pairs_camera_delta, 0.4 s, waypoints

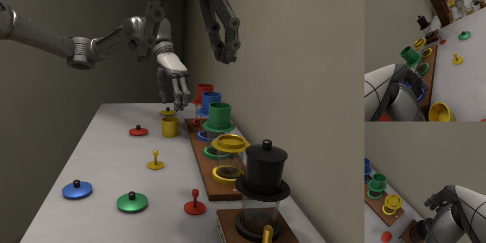R 3 -100 442, -2 95 32, 96 -8 28, 104, tips 9 -10 133, 25 112 135, 7 113 135, -11 113 131. L -34 -57 898, -3 95 32, -60 -27 75, 66, tips 12 -9 134, 26 -92 136, 7 -92 136, -11 -43 71. Camera 344, 2 -95 -32

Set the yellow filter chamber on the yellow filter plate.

R: position x=+0 y=+0 z=+0 | L: position x=-3 y=+31 z=+13 rotation rx=+0.2 ry=+0.0 rz=+0.1 grip=-1 thumb thumb_x=+0 thumb_y=+1 thumb_z=+0 index index_x=+0 index_y=+0 index_z=+0 middle middle_x=+0 middle_y=+0 middle_z=+0 ring ring_x=+0 ring_y=+0 ring_z=+0
